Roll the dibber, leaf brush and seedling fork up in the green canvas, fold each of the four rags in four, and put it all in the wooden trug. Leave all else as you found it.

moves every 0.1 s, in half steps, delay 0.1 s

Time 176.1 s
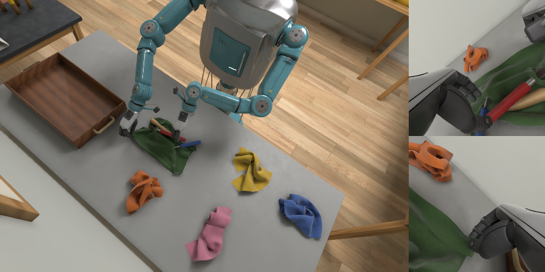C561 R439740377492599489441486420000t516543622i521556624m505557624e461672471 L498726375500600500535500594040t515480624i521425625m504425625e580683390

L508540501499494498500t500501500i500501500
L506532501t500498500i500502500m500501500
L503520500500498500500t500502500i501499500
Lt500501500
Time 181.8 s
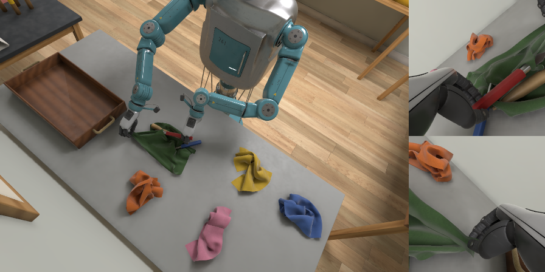C561 R439740377492599489441486420000t516543622i521556624m505557624e460673471 L507732373500600500531500595012t516469624i520441625m504442625e588687389

L513498498
L512498496
L512498496
L512498496
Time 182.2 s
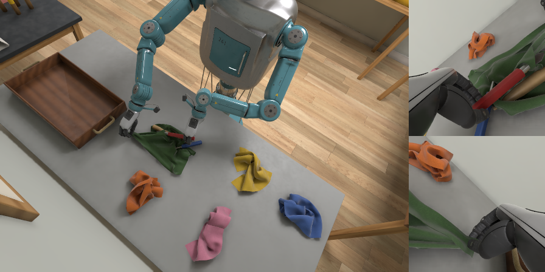C561 R439739377492599489441486420000t516543622i521556624m505557624e460673471 L510732372500600500531500595012t516469624i520441625m504443625e590687388

L510498497
L510500497
L512500496
L512500496
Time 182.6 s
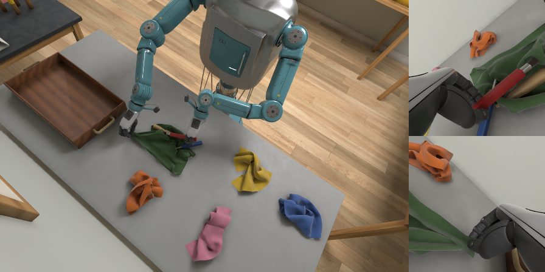C561 R439740377492599489441486420000t516543622i521556624m505557624e460672471 L512732371500600500531500595012t516469624i520441625m504443625e593687387

L512498499
L510500497
L506500498
hold
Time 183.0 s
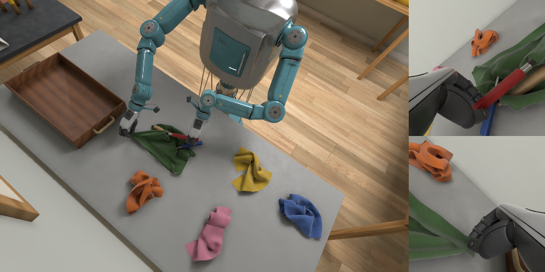C561 R439740377492599489441486420000t516543622i521556624m505557624e460673471 L514732371500600500531500595012t516469624i520441625m504442625e595687387

Lt501481494i500513495
hold
hold
hold
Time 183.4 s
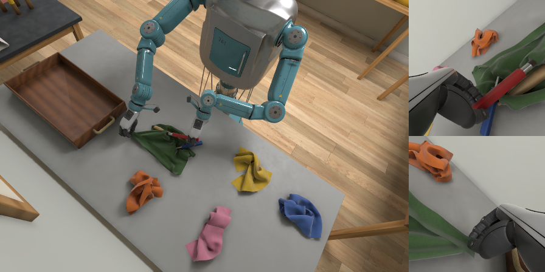C561 R439740377492599489441486420000t516543622i521556624m505557624e460673471 L514732371500600500531500595012t516469624i521441625m504443625e595687387

hold
hold
hold
hold
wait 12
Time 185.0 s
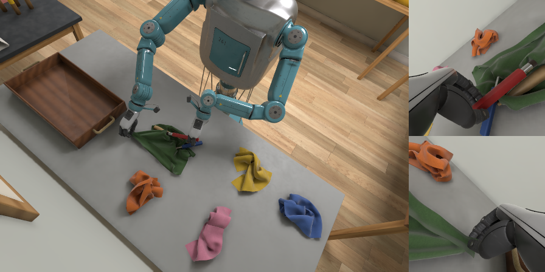C561 R439740377492599489441486420000t516543622i521556624m505557624e460673471 L514732371500600500531500595012t516469624i521441625m504443625e595687387

hold
hold
hold
hold
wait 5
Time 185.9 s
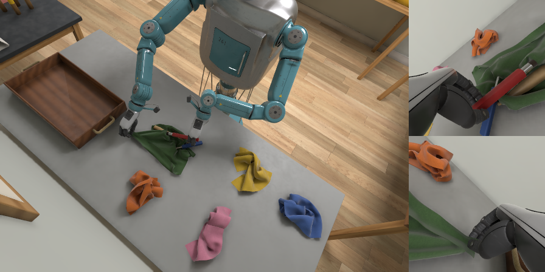C561 R439740377492599489441486420000t516543622i521556624m505557624e460673471 L514732371500600500531500595012t516469624i521441625m504443625e595687387

hold
hold
hold
hold
hold
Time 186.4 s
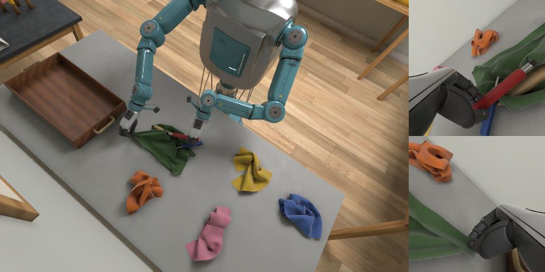C561 R439740377492599489441486420000t516543622i521556624m505557624e460673471 L514732371500600500531500595012t516469624i521441625m504443625e595687387

hold
hold
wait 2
L504500499
L509498498
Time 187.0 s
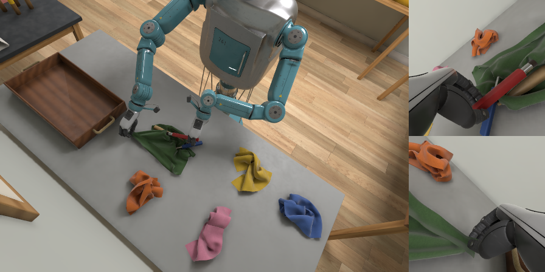C561 R439740377492599489441486420000t516543622i521556624m505557624e460673471 L514732371500600500531500595012t516469624i521441625m504443625e595687387

L512498499
L512498499
L513498498
L513498498
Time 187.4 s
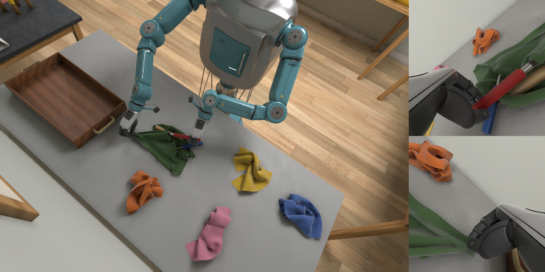C561 R439740377492599489441486420000t516543622i521556624m505557624e460673471 L517732370500600500531500595012t516469624i521441625m504443625e597687386

L512498499
L512498499e512494493
L512498499
L512498499
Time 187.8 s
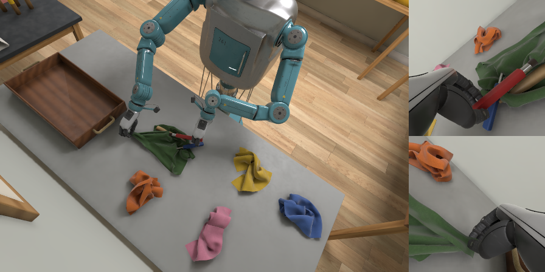C561 R439740377492599489442486420000t516543622i521556624m505557624e460673471 L519731370500600500531500595012t516469624i521441625m504443625e600687386

L513498500
L513498498
L513498498
L513498498
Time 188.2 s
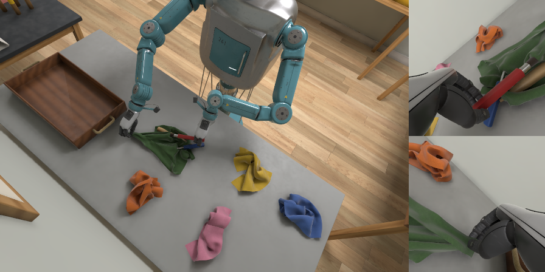C561 R439739377492599489442486420000t516543622i521556624m505557624e460673471 L522731370500600500531500595012t516469624i521441625m504443625e602687385

L512498499
L512498499
L513498498
L514498499
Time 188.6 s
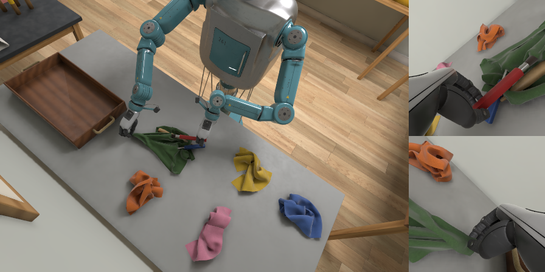C561 R439739377492599489442486420000t516542622i521556624m505557624e460673471 L524730370500600500531500595012t517469624i521441625m504443625e604686385

L512498499
L510498500
L512498499
L510498500
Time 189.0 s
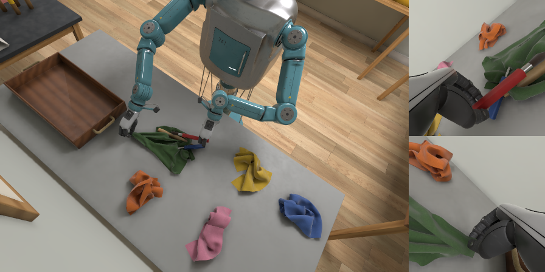C561 R439740377492599489441486420000t516543622i521556624m505557624e460672471 L527730369500600500531500595012t516469624i521441625m504443625e607686384

hold
L500500500
hold
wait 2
L504496499500508500500
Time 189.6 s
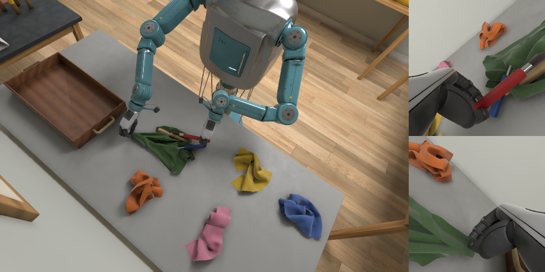C561 R439740377492599489441486420000t516543622i521556624m505557624e460673471 L528730369500600500531500595012t516469624i521441625m504443625e608686384

L509494498500514500500
L514494495498520501500
L514494495500522500500
L515494494500524500500
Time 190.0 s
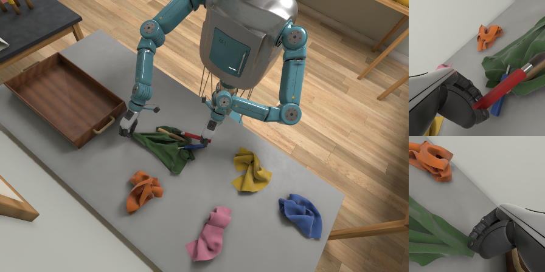C561 R439740377492599489442486420000t516543622i521556624m505557624e460673471 L529729369500600500539500592012t516469624i521441625m504443625e612685383

L514494495501526502500
L516494495501528502500
L518494494500530500500e540474490
L518494494500530500500e538472491
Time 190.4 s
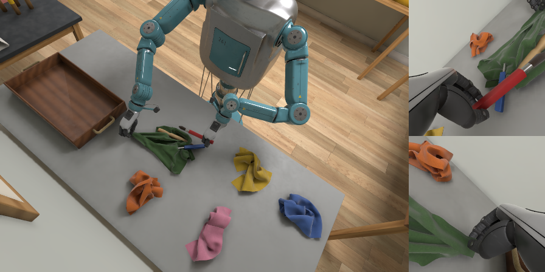C561 R439740377492599489441486420000t516543622i521556624m505557624e460673471 L532728368500600500556500583012t516469624i521441625m504443625e620681382

L518496494500532500500e538472494
L519498496500534500500
L521498494500534500500
L520498493501536502500
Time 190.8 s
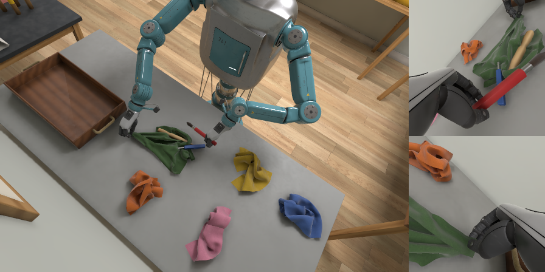C561 R439739377492599489441486420000t516543622i521556624m505557624e461672471 L536727367500600499573500568012t516469624i521441625m504443625e628676380

L520500493503536500500
L520500493502538499500
L520500493500538500500
L521500492500538500500t501479493m501505498
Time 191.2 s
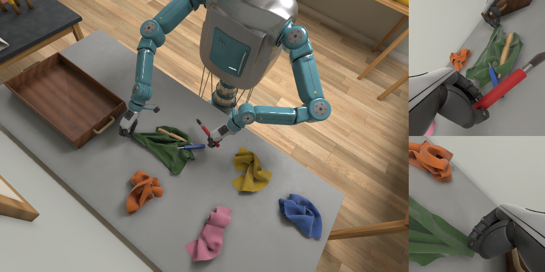C561 R439740377492599489441486420000t516543622i521556624m505557624e461672471 L540727365500600500589500546012t516469624i521441625m504443625e634670380

L521502492500538500500
L520502493500538500500
L520504493500538500500
L520506493500538500500
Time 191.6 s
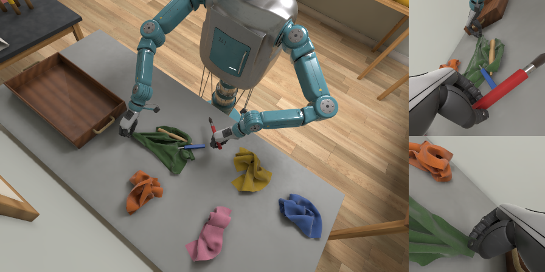C561 R439740377492599489441486420000t516543622i521556624m505557624e461672471 L544727364500600500598500521012t515469624i521441625m505442625e638666380

L520510493500538500500
L517512492500536500500
L515512494500536500500
L516512495500534500500
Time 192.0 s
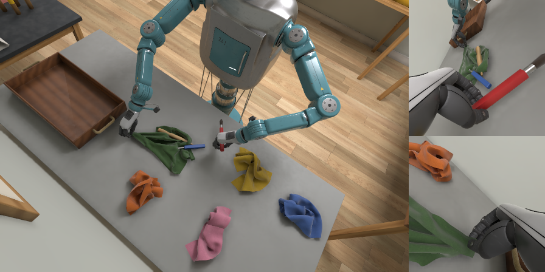C561 R439740377492599489441486420000t516543622i521556624m505557624e461672471 L548729362500600500600500494012t515469624i521441625m505442625e639665380

L516514495500534500500t503480493m500507497
L515514494500532500500
L512514493500530500500
L514514495500528500500
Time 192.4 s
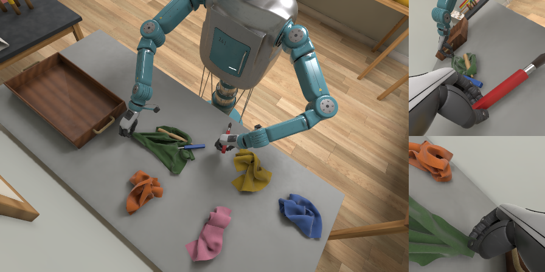C561 R439739377492599489441486420000t516543622i521556624m505557624e461672471 L552732361499600500596501470012t515469624i521441625m504442625e637666379

L514514495499528498500e484502495
L512514496499526498500e482502493
L509514496500524500500
L509514496502520499500
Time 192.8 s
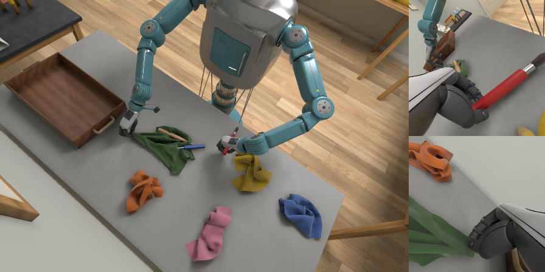C561 R439740377492599489442486420000t516543622i521556624m505557624e461672471 L554735360499600500588500452012t515469624i521441625m504442625e634667379

L508510497502518499500
hold
L502502499500504500500
L500500500
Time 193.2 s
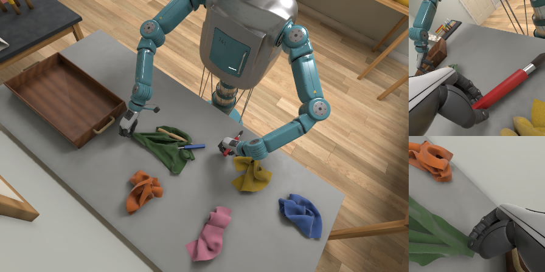C561 R439740377492599489441486420000t516543622i521556624m505557624e461672471 L556737360500600501581501442012t515469624i521441625m504442625e631669378

Lt504480493
hold
L500504500
L500508500
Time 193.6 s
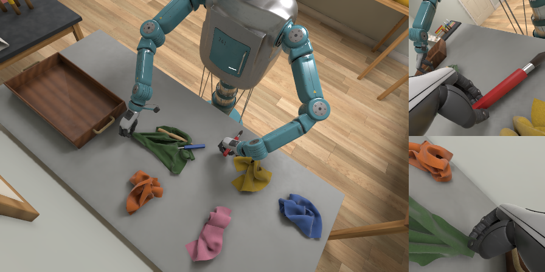C561 R439740377492599489441486420000t516543622i521556624m505557624e461672471 L556737360500600500581501441012t516469624i521441625m504442625e631669378

L500512500
L502512499
L502512499
L500510500
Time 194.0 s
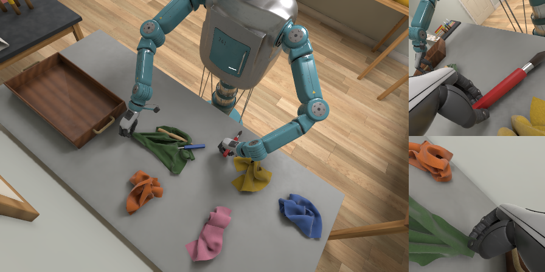C561 R439740377492599489441486420000t516543622i521556624m505557624e461672471 L556739359500600500581501441012t516469624i521441625m504442625e630670378

L500512500
L500512500
L500512500
L500512500
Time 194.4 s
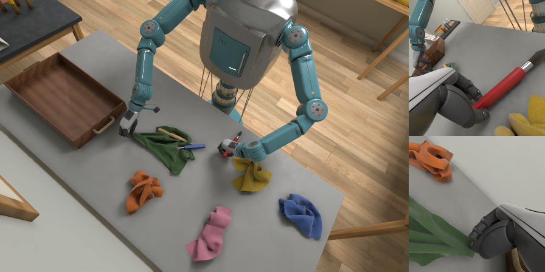C561 R439740377492599489441486420000t516543622i521556624m505557624e461672471 L556741359500600500581501441012t516469624i521441625m504442625e630671379

hold
L500504500
hold
hold
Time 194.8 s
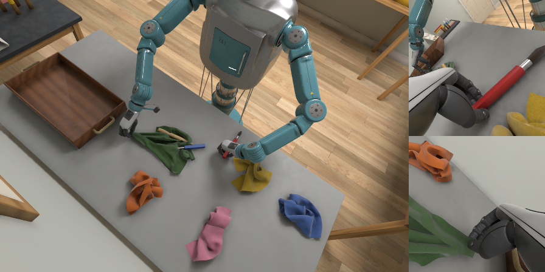C561 R439740377492599489441486420000t516543622i521556624m505557624e461672471 L556743359500600500581501441012t516469624i521441625m504442625e629672379

Lt502482494i499511496
Lt501492498i499505499m500503499
Lt500501500i500499500m500499500
hold
Lt500502500i501498500m500498500
Lt500502500i500498500m500498500
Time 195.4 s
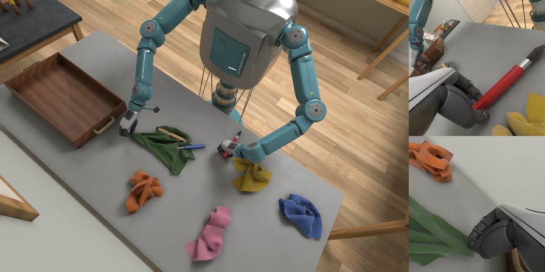C561 R439740377492599489441486420000t516543622i521556624m505557624e461672471 L556743359500600500581501441015t516471624i521440625m504441626e629672379

Lt500504500i500496500m500496500
Lt500506500i500493500m500491500
Lt499504500
Lt499501500i500495500
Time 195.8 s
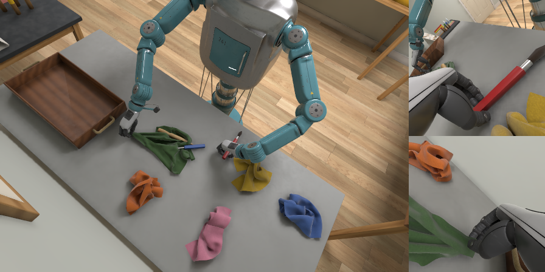C561 R439740377492599489441486420000t516543622i521556624m505557624e461672471 L556743359500600500581501441023t516474624i521436625m504437626e629672379

hold
hold
hold
L498488501t500501500i500499500m500499499
L498476501t500503500i500497500m500497499
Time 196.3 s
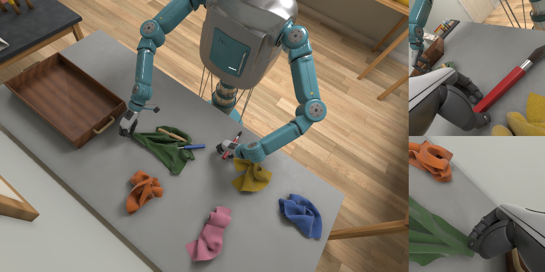C561 R439740377492599489441486420000t516543622i521556624m505557624e461672471 L556743359500600500581501441029t515475624i521431625m504431626e629672379

L498466501m500497500
L500466503
L497466502
L497470502t500503500i500498500m500497500
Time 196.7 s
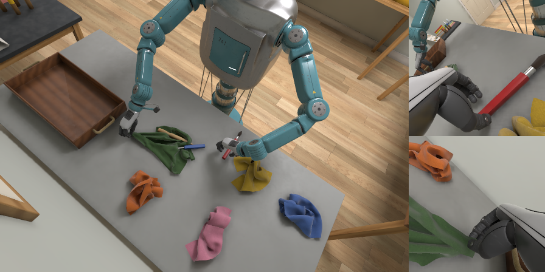C561 R439740377492599489441486420000t516543622i521556624m505557624e461672471 L556737360500600500581500441035t515478624i521428625m504428625e631669378

L495476504500496500500
L495482504500492500500m500498500
L492486503500482500500
L491490504500474500500
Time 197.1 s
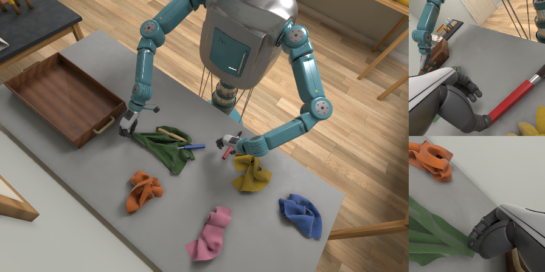C561 R439740377492599489441486420000t516543622i521556624m505557624e461672471 L555732360500600500583500444039t515480624i521426625m504426625e632667378

L489492506500470500500e518486501
L488492507500470500500
L482490506500468500500
L482492506500466500500
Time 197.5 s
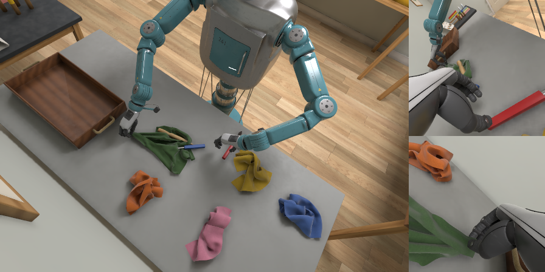C561 R439740377492599489442486420000t516543622i521556624m505557624e461673471 L552730361500600500592500461040t515481624i521426625m504425625e636665378

L480494507500466500500
L478494507500466500500
L473492508498464501500
L472492509498462501500
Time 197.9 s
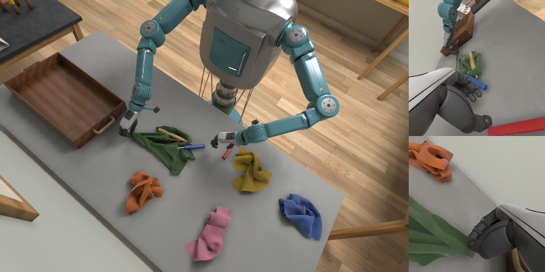C561 R439739377492599489441486420000t516543622i521556624m505557624e460672471 L548728363501600500599499485040t515481624i521426625m504425625e637664379

L472494509500462500500
L469494508501462502500
L469494508501462502500
L469496508500462500500
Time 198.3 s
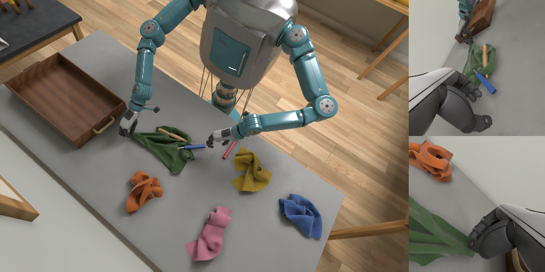C561 R439739377492599489441486420000t516543622i521556624m505557624e460672471 L542727364500600500599500512040t515481624i521426625m504425625e636665378

L469496508500462500500
L469496506500462500500
L471496504500460500500e468518497
L472500506500460500500e464518499
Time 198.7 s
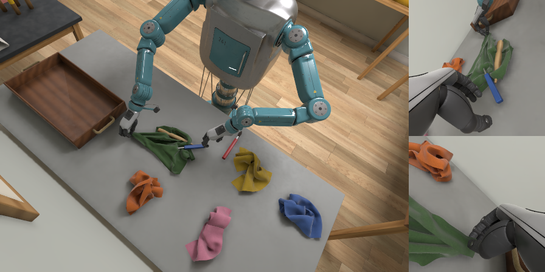C561 R439740377492599489441486420000t516543622i521556624m505557624e460672471 L536726366500600500592500538040t515481624i521426625m504425625e630669378

L474500505498462501500
L476498505498462501500
L479500506500462500500
L480498503500462500500
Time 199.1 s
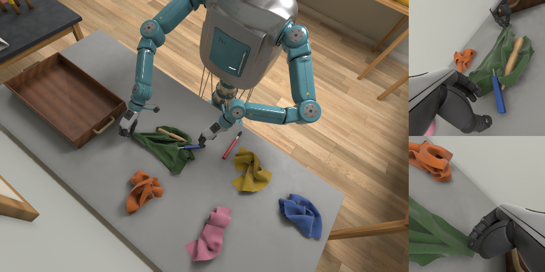C561 R439739377492599489441486420000t516543622i521556624m505557624e461672471 L530726367500600500578500562040t515481624i521426625m504425625e623673378

L481500502500464500500
L482502503500466500500
L485502504499466498500
L485502504499466498500
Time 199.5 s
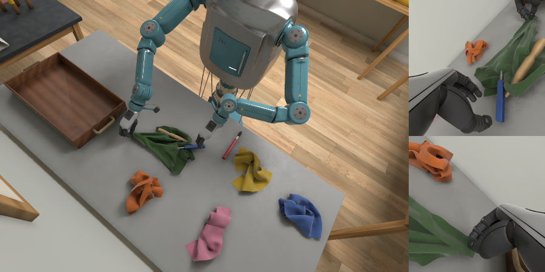C561 R439740377492599489441486420000t516543622i521556624m505557624e461672471 L526726367500600500559500581040t515481624i521426625m504425625e615678379

L486502501500466500500
L486502501500468500500
L487504500498470501500e462508506
L488504501498472501500
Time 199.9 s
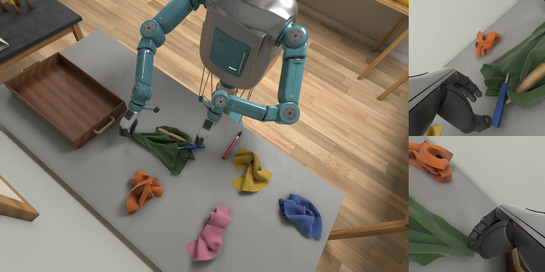C561 R439739377492599489441486420000t516543622i521556624m505557624e461672471 L523726368500600500538500592040t515481624i521426625m504425625e606682382

L490504500500472500500
L488502501500472500500
L490504500499474498500
L490504500499476498500
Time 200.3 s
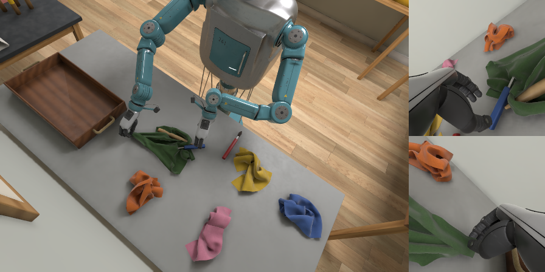C561 R439739377492599489441486420000t516543622i521556624m505557624e460672471 L521727368500600500518500598040t515481624i521426625m504425625e599683383

L491504502500478500500
L493504500500478500500
L494504499500480500500
L494504499500484500500
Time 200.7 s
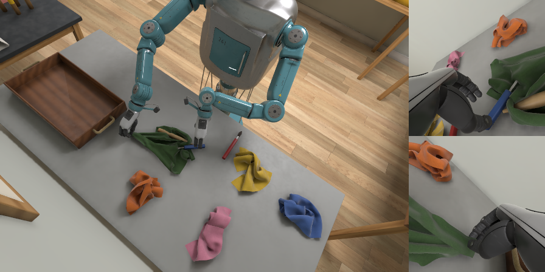C561 R439739377492599489441486420000t516543622i521556624m505557624e460672471 L519728368500600500501500600040t515481624i521426625m504425625e593685386

L496502501500490500500
L498500501
hold
hold
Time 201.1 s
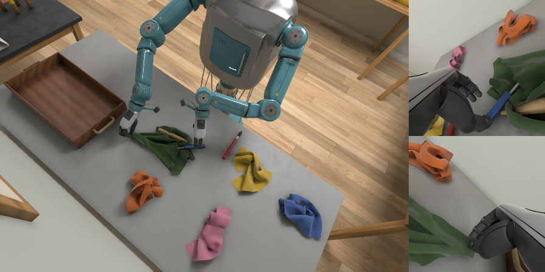C561 R439740377492599489441486420000t516543622i521556624m505557624e460672471 L518728368500600500493500600040t515481624i521426625m504425625e590686387

hold
L504512499500494500500t500498500i500502500m500502500
L512524499500488500500t500495500i500503500
L516534498500484500500t500498500i500501500
